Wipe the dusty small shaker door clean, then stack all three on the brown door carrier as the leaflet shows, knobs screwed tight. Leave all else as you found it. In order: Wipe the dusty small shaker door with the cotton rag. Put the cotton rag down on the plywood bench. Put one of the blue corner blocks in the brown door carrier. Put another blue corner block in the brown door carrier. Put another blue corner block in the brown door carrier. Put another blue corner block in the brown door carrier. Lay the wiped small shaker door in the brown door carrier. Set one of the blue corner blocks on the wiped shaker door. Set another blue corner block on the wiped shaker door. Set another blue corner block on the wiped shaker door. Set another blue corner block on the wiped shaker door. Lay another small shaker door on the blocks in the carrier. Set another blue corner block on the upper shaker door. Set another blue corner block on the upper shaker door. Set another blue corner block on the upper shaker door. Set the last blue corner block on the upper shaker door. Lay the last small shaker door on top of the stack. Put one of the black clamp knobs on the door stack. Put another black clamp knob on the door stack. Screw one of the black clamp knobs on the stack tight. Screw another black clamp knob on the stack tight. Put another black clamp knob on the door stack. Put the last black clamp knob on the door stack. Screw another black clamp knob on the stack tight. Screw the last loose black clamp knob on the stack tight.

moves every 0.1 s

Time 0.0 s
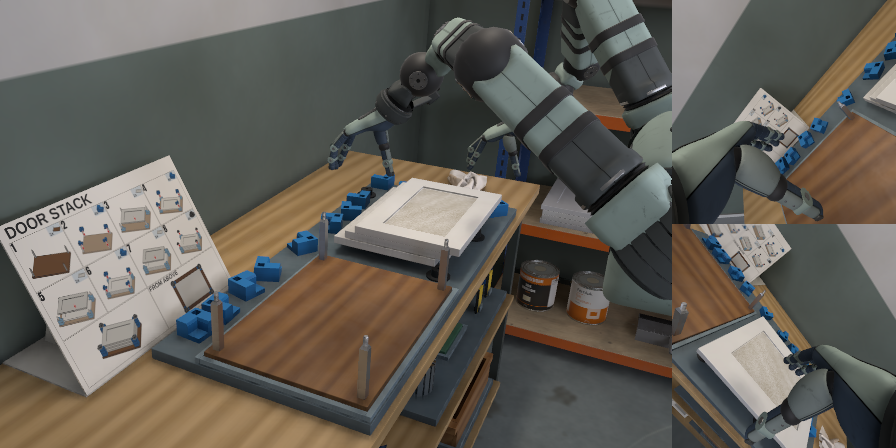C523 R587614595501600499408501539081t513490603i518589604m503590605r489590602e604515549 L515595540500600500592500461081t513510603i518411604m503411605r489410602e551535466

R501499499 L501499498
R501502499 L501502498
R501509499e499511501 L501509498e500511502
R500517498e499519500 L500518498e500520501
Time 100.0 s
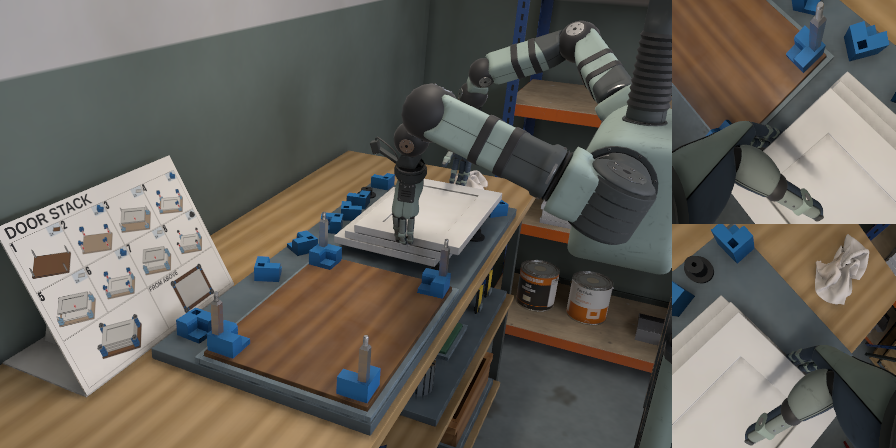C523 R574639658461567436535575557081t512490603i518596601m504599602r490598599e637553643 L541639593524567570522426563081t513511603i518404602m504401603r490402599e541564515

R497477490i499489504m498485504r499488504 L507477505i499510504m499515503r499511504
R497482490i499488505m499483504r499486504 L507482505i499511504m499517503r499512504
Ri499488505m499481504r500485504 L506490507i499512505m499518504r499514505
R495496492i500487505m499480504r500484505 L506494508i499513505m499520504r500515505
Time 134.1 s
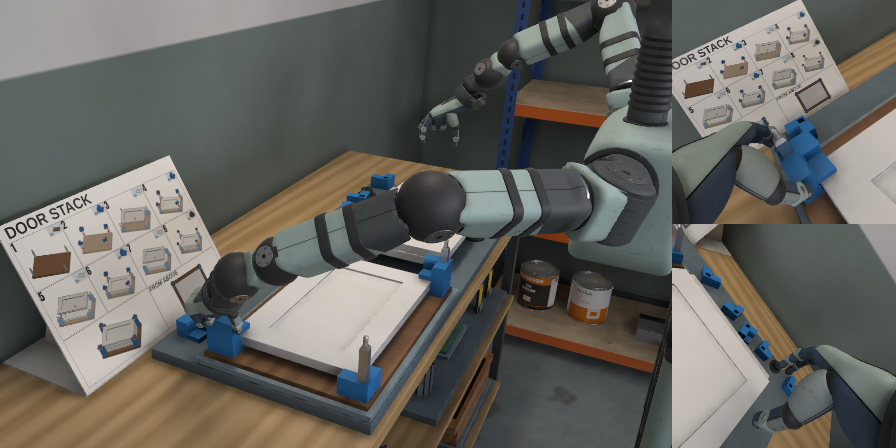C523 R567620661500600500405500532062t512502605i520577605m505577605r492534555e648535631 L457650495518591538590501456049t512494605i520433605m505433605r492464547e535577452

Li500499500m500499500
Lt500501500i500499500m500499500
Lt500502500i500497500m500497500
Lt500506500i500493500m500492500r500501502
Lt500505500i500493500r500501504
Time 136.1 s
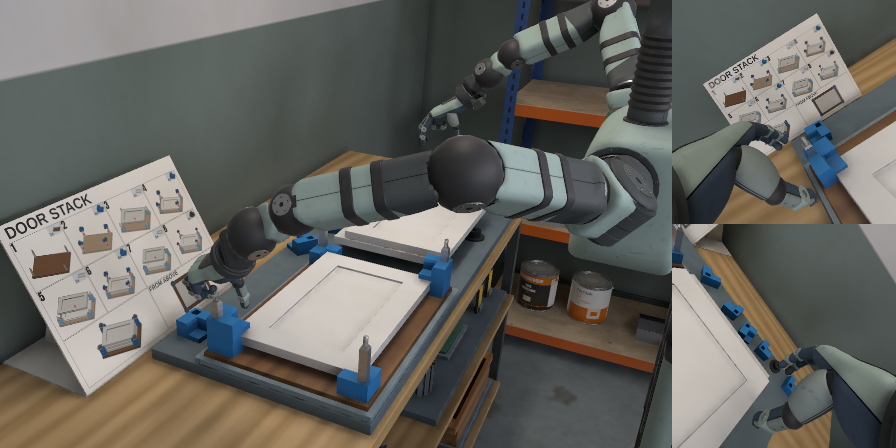C523 R567620661500600500405500532062t512502605i520577605m505577605r492534555e648535631 L461631483511595531594501466065t512499605i520422605m505421605r492466555e544562442

L517491444487486504500
L517496442486485504500
L516498443486486503500
L516497446486486502500
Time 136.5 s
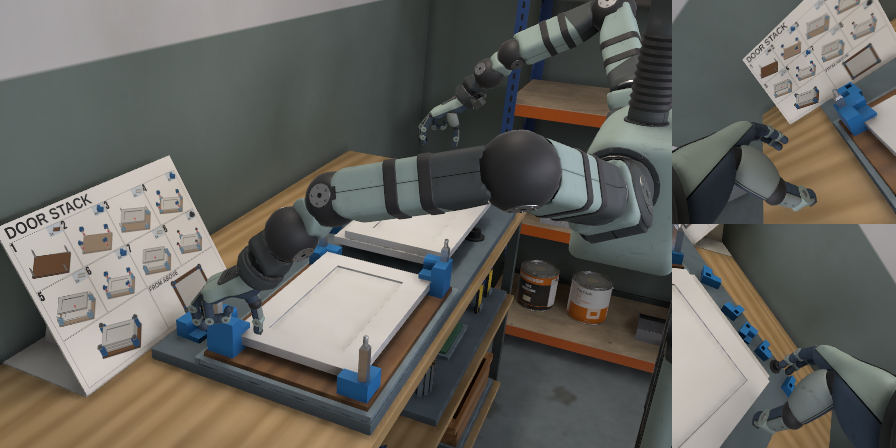C523 R567620661500600500405500532062t512502605i520577605m505577605r492534555e648535632 L468629459501599513599501486065t512499605i520422605m505421605r492466555e556557431

L513497455488488501500
L510498468491492500500
L505499483495496500500
L502499494
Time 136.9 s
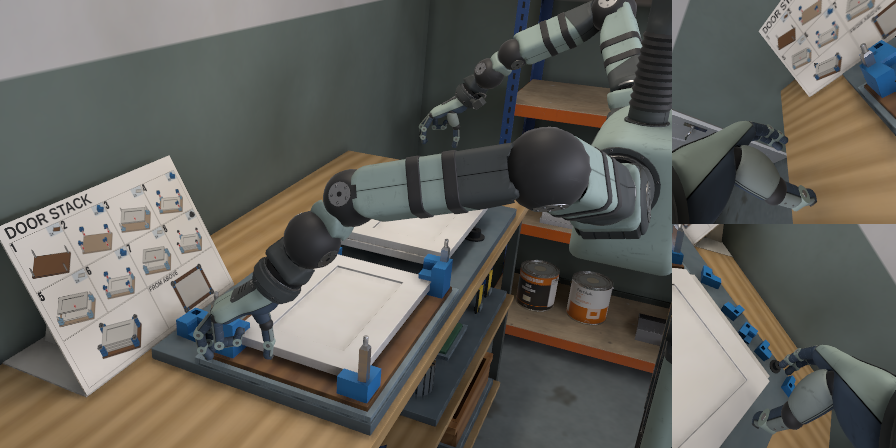C523 R567620661500600500405500532062t512502605i520577605m505577605r492534555e648535632 L472629445500600501600500498065t512499605i520422605m505421605r492466555e561555428

hold
hold
B500500499
B500502492
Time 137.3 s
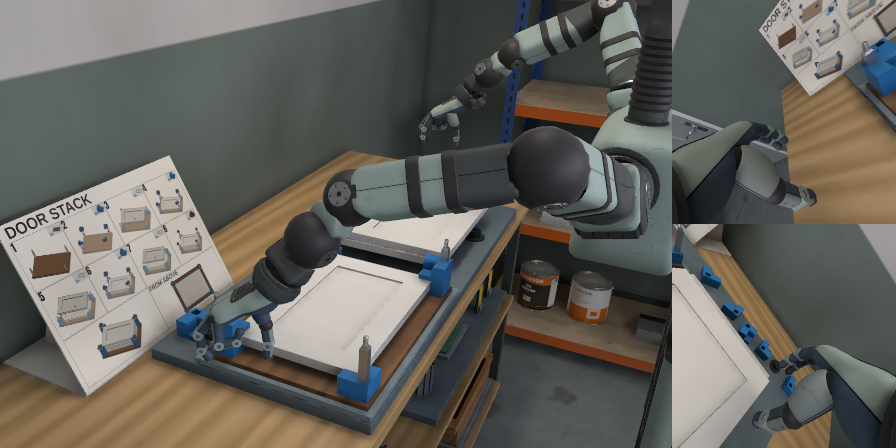C523 R567620661500600500405500533062t512502605i520577605m505577605r492534555e648535631 L472629444500600500600500499065t512499605i520422605m505421605r492466555e561555428

B499507479
B499511464
B499515452
B499519441
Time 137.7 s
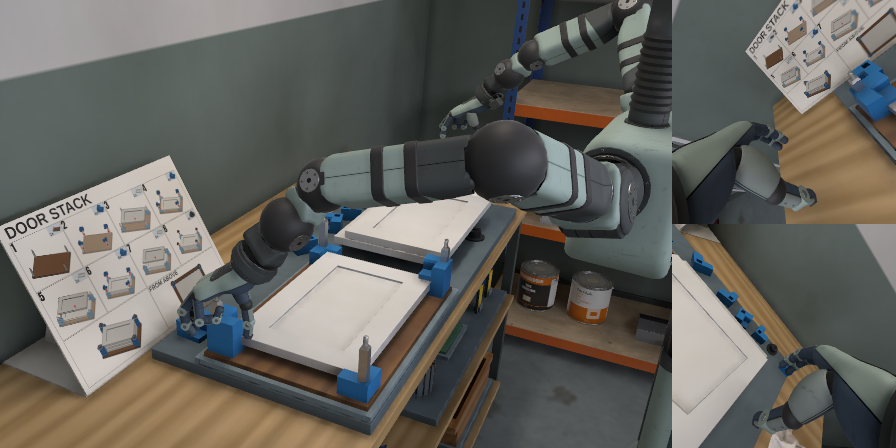C523 R582620664500600500410500543062t512502605i520577605m505577605r492534555e657535626 L462629460500600500599500487065t512499605i520422605m505421605r492466555e551555432

B499521433
B499522428
B499522428
B499521431
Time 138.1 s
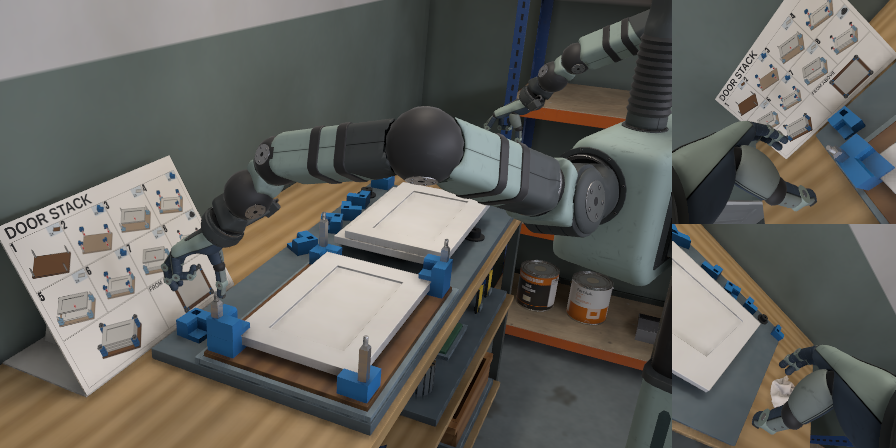C523 R610620665500600500421500562062t512502605i520577605m505577605r492534555e675535612 L449629491500600500594500466065t512499605i520422605m505421605r492466555e530555445

B499520436
B499518443
B500514455
B500509470
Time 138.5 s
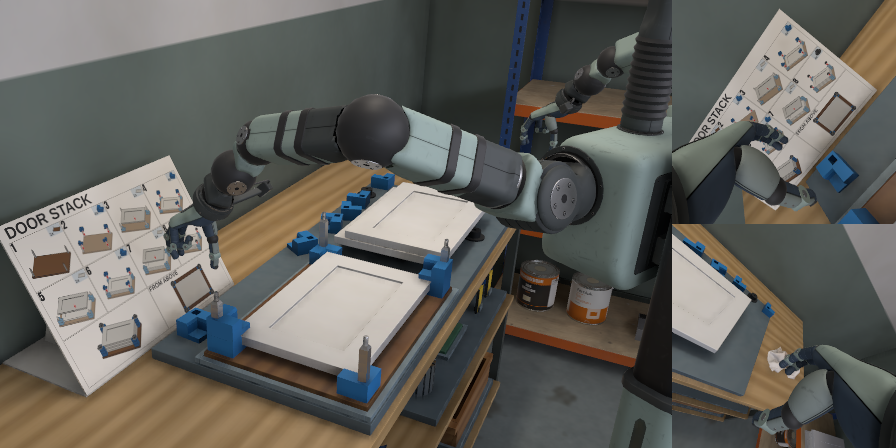C523 R628620662500600500431500572062t512502605i520577605m505577605r492534555e686535599 L444629513500600500588500453065t512499605i520422605m505421605r492466555e515555458

B500504484
hold
hold
hold
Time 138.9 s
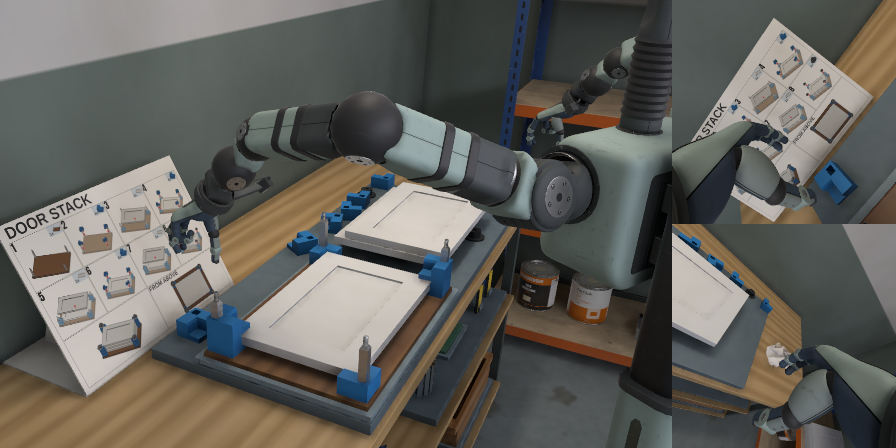C523 R632620661500600500433500574062t512502605i520577605m505577605r492534555e688535596 L444629518500600500587500450065t512499605i520422605m505421605r492466555e513555461

hold
hold
hold
hold
L502501499
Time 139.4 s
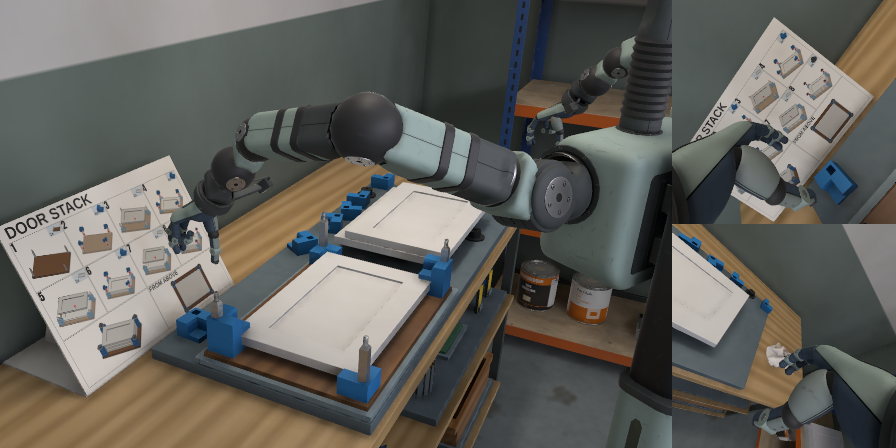C523 R631620661500600500433500574062t512502605i520577605m505577605r492534555e688535596 L444629518500600500587500450065t512499605i520422605m505421605r492466555e513555460

L502512500
L501524500
L501537500
L501542500500499500500
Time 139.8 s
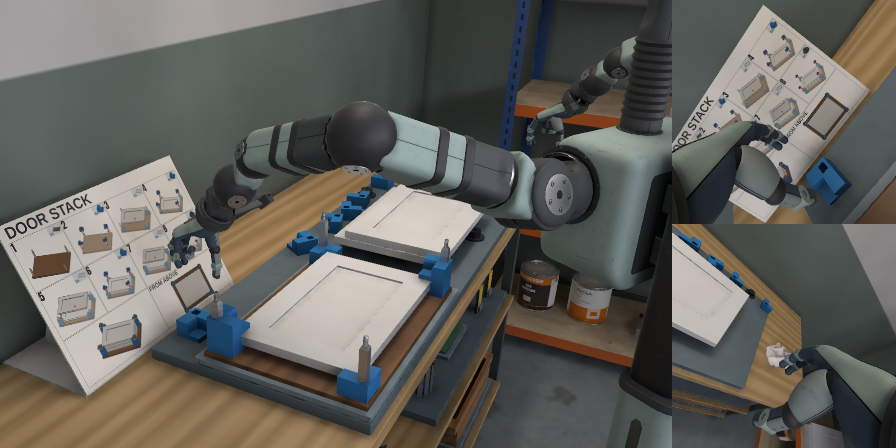C523 R632620661500600500433500574062t512502605i520577605m505577605r492534555e688535596 L444639518500600500587500450065t512499605i520422605m505421605r492466555e511560461

L501535500
L502524500
L502512500
L502504499
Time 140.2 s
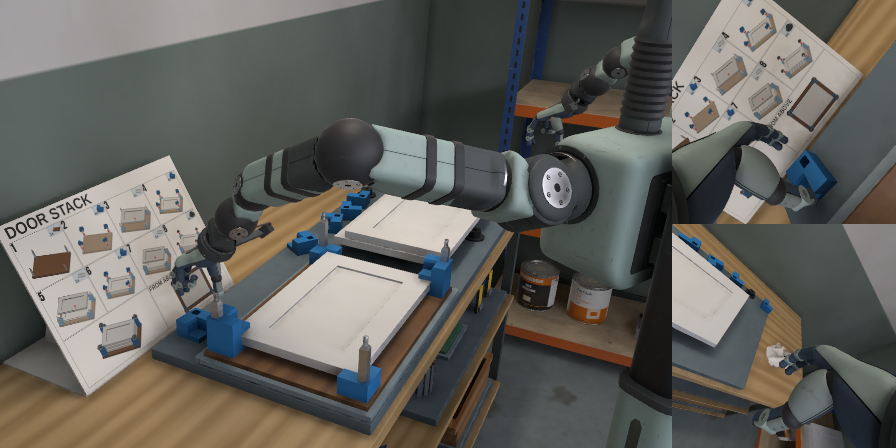C523 R631620661500600500433500574062t512502605i520577605m505577605r492534555e688535596 L444650518500600500587500451065t512499605i520422605m505421605r492466555e508565464

hold
hold
L501499500
hold
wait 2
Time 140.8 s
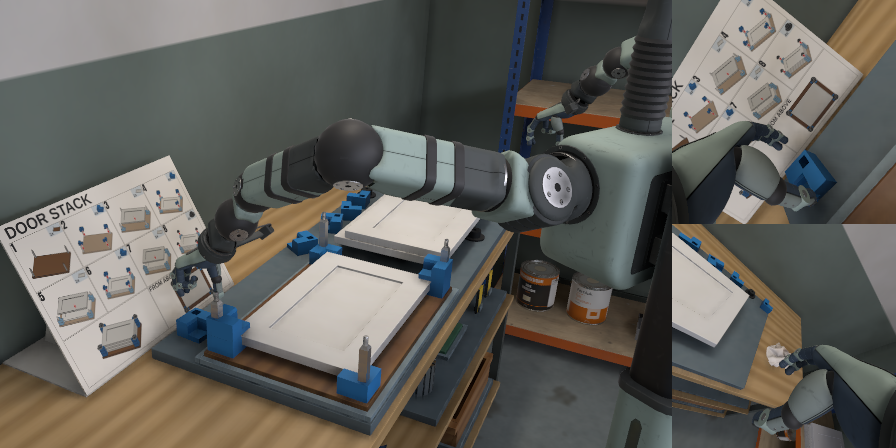C523 R631620661500600500433500574062t512502605i520577605m505577605r492534555e688535596 L444651518500600500587500451065t512499605i520422605m505421605r492466555e508565464

L501508499
L501517499
L501521499
L501519500
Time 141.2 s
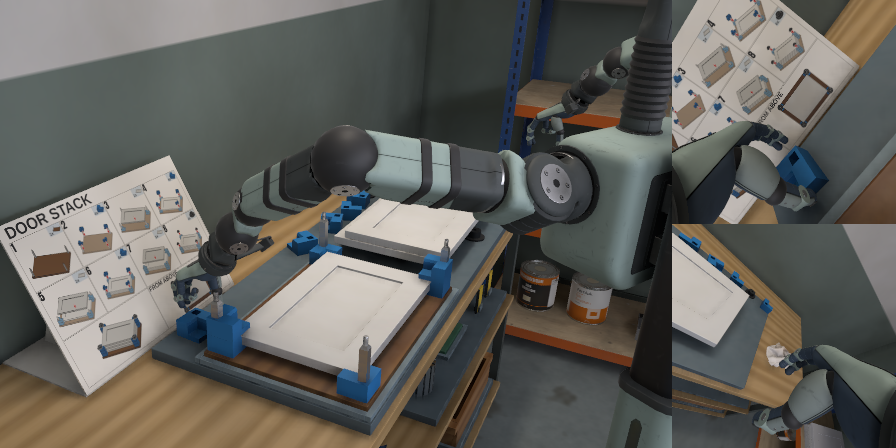C523 R631620661500600500433500574062t512502605i520577605m505577605r492534555e688535596 L444658518500600500587500451065t512499605i520422605m505421605r492466555e507568465

L501517500
L501513499
L501506499
hold
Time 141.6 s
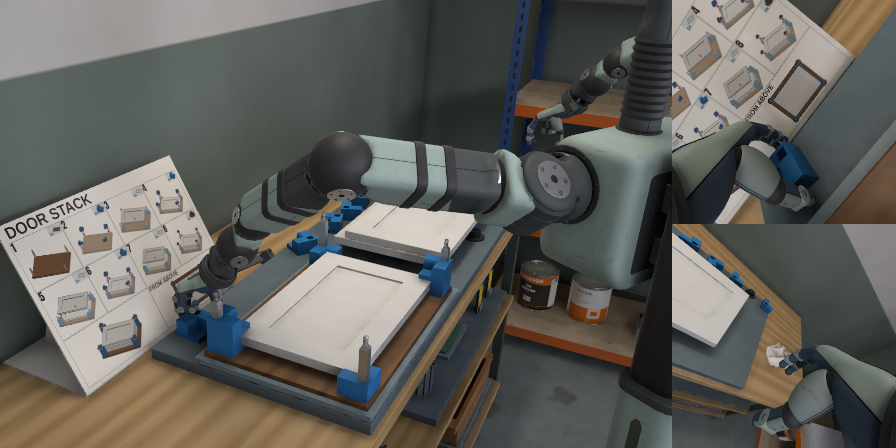C523 R632620661500600500433500574062t512502605i520577605m505577605r492534555e688535596 L444663518500600500587500451065t512499605i520422605m505421605r492466555e506570467

hold
Lt500499500i500502500m500502500
Lt500495500i500505500m500505500
hold
Lt500496500i500505500m500505500
Lt500496500i500505500m500505500
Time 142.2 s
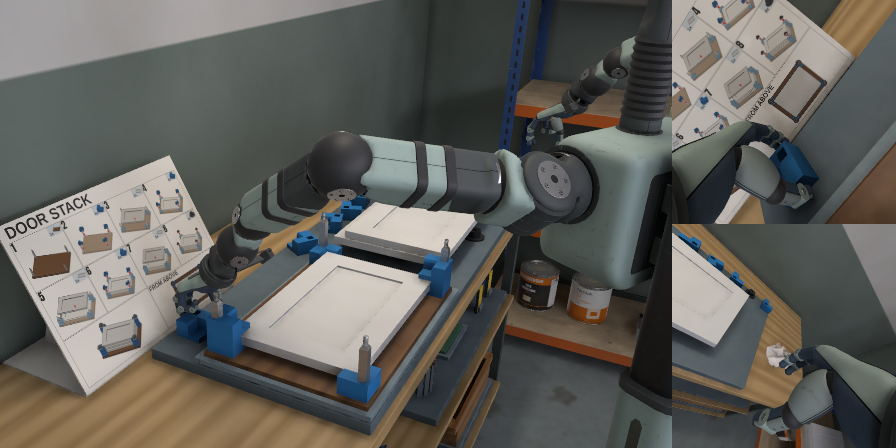C523 R631620661500600500433500574062t512502605i520577605m505577605r492534555e688535596 L444663518500600500587500451056t512495605i520427605m505426605r492466555e506570467

Lt500496500i500505500m500505500
Lt500496500i500505500m500505500
Lt500501500i500505500m500505500
Lt500495500i500502500m500502499
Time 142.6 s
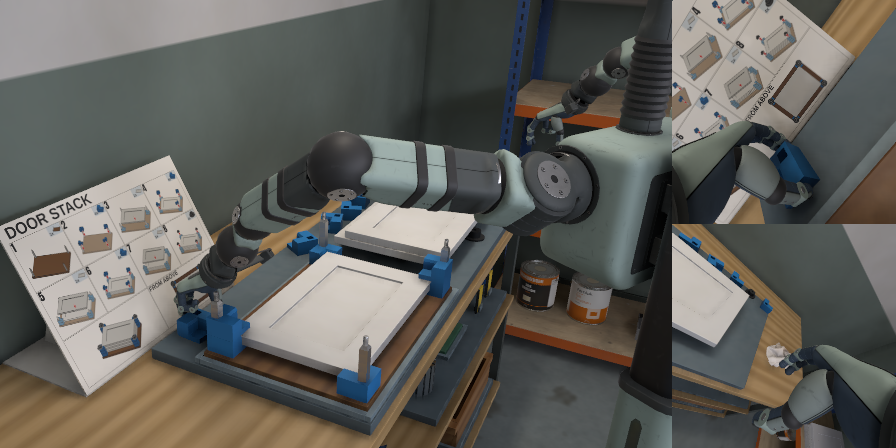C523 R632620661500600500433500574062t512502605i520577605m505577605r492534555e688535596 L444663518500600500587500451050t512494605i520432605m505432606r492466555e506570467

Lt501485499i500505500m500505499r500500498
Lt502475497i499508499m500508498
Lt502476496i499510499m500510498r500500497
Lt501476495i499513498m500512497
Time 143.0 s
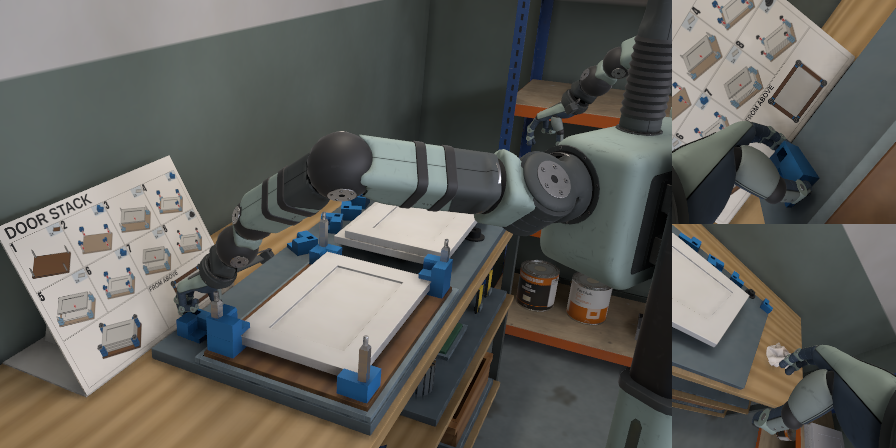C523 R632620661500600500433500574062t512502605i520577605m505577605r492534555e688535596 L444663518500600500587500451047t513491605i519431605m505431605r492466553e506570467

Lr500500498
L501498499t501477496r500500498
L501489499r500500498
L501479500e503494493
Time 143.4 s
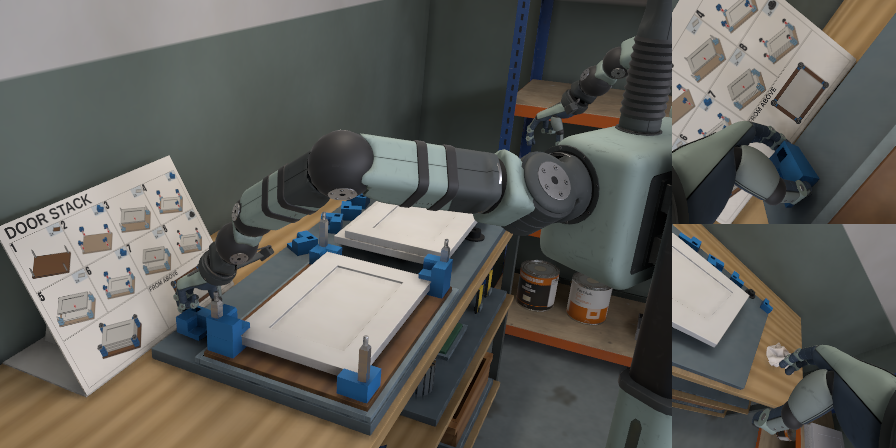C523 R631620661500600500433500574062t512502605i520577605m505577605r492534555e688535596 L444660519500600500587500451047t512491604i520432605m506432605r492466551e506570467

L502476500t502476496r500500498
L502479499
L501487499
L501494499r500499498
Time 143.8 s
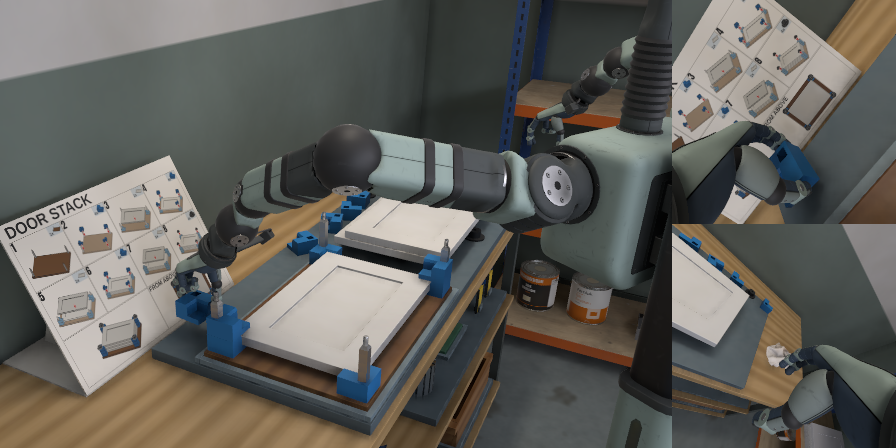C523 R632620661500600500433500574062t512502605i520577605m505577605r492534555e688535596 L444653518500600500587500451046t513491604i520432605m506432605r492466549e508567464

L501498499
hold
hold
L511494510r500499499
L522489523
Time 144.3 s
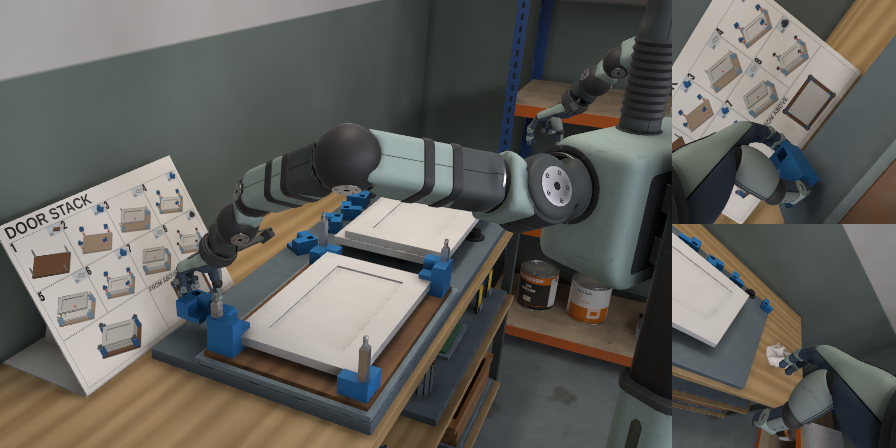C523 R631620661500600500433500574062t512502605i520577605m505577605r492534555e688535596 L445652520500600500587500451046t513491604i520432605m506432605r492465547e508566464

L531484533500499500500
L536483538
L538482541500498500500
L538482541
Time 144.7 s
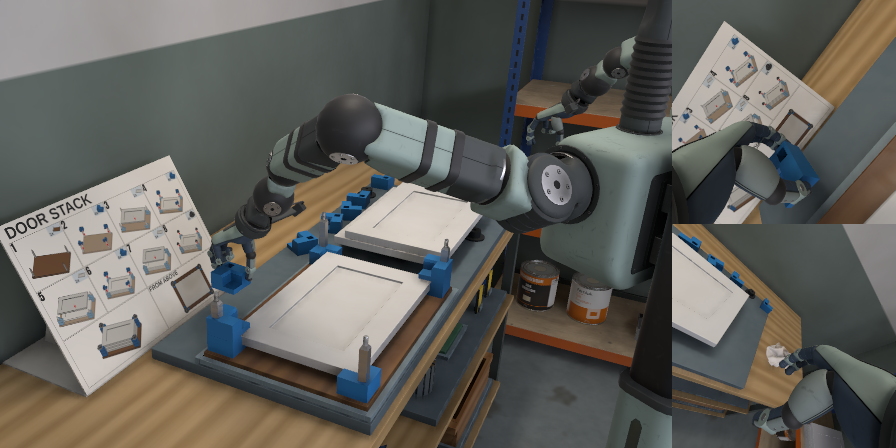C523 R632620661500600500433500574062t512502605i520577605m505577605r492534555e688535596 L457646534500600500588500452046t513491604i520432605m506432605r492464547e508557473

L538482540500499500500e505481536
L538482540500499500500e507483539
L538482541500498500500e511482543
L537483541e514483545
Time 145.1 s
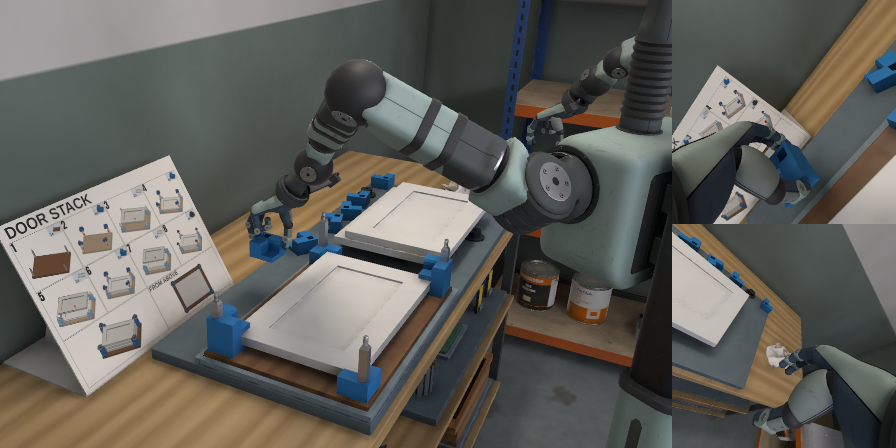C523 R632620661500600500433500574062t512502605i520577605m505577605r492534555e688535596 L474638555500600500589500455046t513491604i520432605m506432605r492464547e511549489

L538482541500499500500e517484545
L538482540500498500500e520486544
L537483540e523489543
L535484538500499500500e524492539
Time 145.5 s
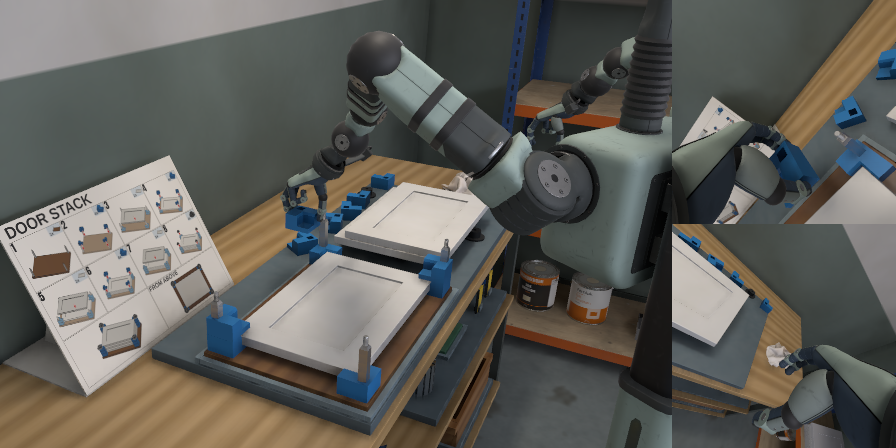C523 R632620661500600500433500574062t512502605i520577605m505577605r492534555e688535596 L490631574500600500590500457046t513491604i520432605m506432605r492464547e519543508

L529487531500499500500
L520492521
L510496510
L503498503
